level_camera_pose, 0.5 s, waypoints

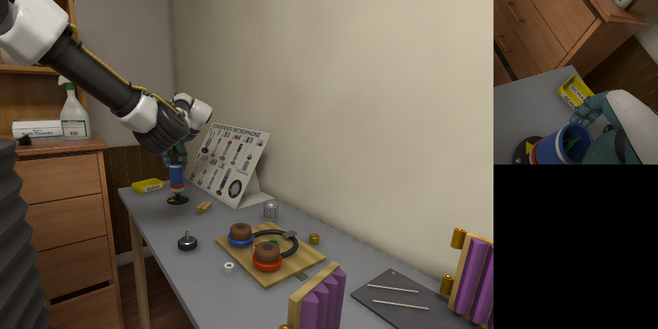R -255 263 950, 0 100 0, -88 0 47, 52, tips 15 13 124, 24 81 125, 6 81 125, -10 41 66, -22 39 60. Base. Camera 402, 0 26 97, 100 -2 0
R436566487500600500412500547052t500500500i500500500m500500500r500500500l500500500 B500500500

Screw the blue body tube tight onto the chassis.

R436566487500600500407500536053r500500499
